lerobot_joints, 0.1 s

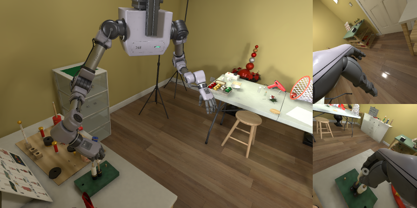R joints 13 33 74 73 -86 -61, 441 -390 177, -20 17 -96, 56 83 3, 16, tips 14 30 124, 22 61 125, 5 61 125, -12 43 55, -28 40 51. L joints -38 23 132 0 -52 15, 306 344 240, 10 12 -99, -99 6 -9, 96, tips 15 12 123, 26 -105 124, 5 -106 125, -16 -106 122, -40 -102 103. Torso joints 773. Base. Camera 1152 -432 898, -77 37 -51, 39 92 7
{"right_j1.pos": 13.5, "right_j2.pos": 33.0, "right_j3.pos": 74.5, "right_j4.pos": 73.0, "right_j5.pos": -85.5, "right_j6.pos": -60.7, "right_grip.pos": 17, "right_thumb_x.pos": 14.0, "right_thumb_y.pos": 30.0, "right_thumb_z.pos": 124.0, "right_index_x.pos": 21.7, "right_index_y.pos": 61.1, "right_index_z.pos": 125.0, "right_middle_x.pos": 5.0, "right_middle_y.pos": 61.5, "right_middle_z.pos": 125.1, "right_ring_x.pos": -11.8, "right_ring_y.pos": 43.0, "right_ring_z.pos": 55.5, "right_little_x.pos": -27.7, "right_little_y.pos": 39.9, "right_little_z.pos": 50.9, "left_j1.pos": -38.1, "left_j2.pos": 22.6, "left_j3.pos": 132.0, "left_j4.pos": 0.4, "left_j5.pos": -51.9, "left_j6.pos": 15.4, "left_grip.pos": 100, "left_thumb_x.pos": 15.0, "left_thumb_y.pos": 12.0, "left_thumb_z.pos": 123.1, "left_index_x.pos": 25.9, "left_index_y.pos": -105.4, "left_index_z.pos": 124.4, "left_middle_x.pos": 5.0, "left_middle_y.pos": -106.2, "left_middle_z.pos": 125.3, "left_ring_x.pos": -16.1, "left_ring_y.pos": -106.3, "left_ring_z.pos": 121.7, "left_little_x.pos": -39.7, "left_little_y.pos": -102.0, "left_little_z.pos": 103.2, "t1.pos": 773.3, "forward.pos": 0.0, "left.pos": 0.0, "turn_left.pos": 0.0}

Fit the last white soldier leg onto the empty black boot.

{"right_j1.pos": 14.8, "right_j2.pos": 31.4, "right_j3.pos": 70.1, "right_j4.pos": 71.5, "right_j5.pos": -84.7, "right_j6.pos": -63.9, "right_grip.pos": 2, "right_thumb_x.pos": 15.8, "right_thumb_y.pos": 48.3, "right_thumb_z.pos": 118.1, "right_index_x.pos": 20.7, "right_index_y.pos": 50.6, "right_index_z.pos": 121.3, "right_middle_x.pos": 5.0, "right_middle_y.pos": 53.3, "right_middle_z.pos": 121.8, "right_ring_x.pos": -11.7, "right_ring_y.pos": 42.8, "right_ring_z.pos": 55.7, "right_little_x.pos": -27.3, "right_little_y.pos": 39.5, "right_little_z.pos": 51.1, "left_j1.pos": -38.2, "left_j2.pos": 22.6, "left_j3.pos": 132.0, "left_j4.pos": 0.4, "left_j5.pos": -51.9, "left_j6.pos": 15.5, "left_grip.pos": 100, "left_thumb_x.pos": 15.0, "left_thumb_y.pos": 11.9, "left_thumb_z.pos": 123.1, "left_index_x.pos": 25.9, "left_index_y.pos": -105.4, "left_index_z.pos": 124.4, "left_middle_x.pos": 5.0, "left_middle_y.pos": -106.2, "left_middle_z.pos": 125.3, "left_ring_x.pos": -16.1, "left_ring_y.pos": -106.3, "left_ring_z.pos": 121.7, "left_little_x.pos": -39.7, "left_little_y.pos": -102.0, "left_little_z.pos": 103.2, "t1.pos": 773.3, "forward.pos": 0.0, "left.pos": 0.0, "turn_left.pos": 0.0}
